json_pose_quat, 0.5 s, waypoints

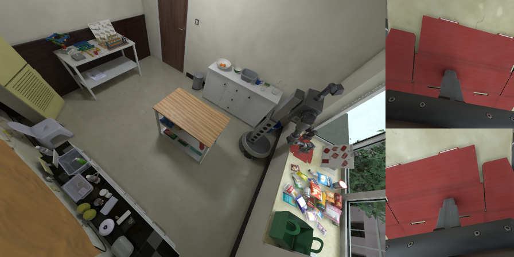R 452 -103 636, 7 -4 -100, -100 -1 -7, 0. L 453 174 636, 6 6 -100, 100 0 6, 0. Base. Camera -523 -1715 2180, -24 50 -83, 80 59 12
{"right": {"position": [0.452, -0.103, 0.636], "rotation": [0.011, -0.708, 0.705, -0.039], "gripper": 0.000}, "left": {"position": [0.453, 0.174, 0.636], "rotation": [0.003, 0.707, 0.706, 0.042], "gripper": 0.000}, "base": [0.000, 0.000, 0.000]}

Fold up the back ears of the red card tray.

{"right": {"position": [0.439, -0.117, 0.629], "rotation": [0.004, -0.707, 0.706, -0.039]}, "left": {"position": [0.439, 0.159, 0.629], "rotation": [0.001, 0.708, 0.706, 0.037]}}
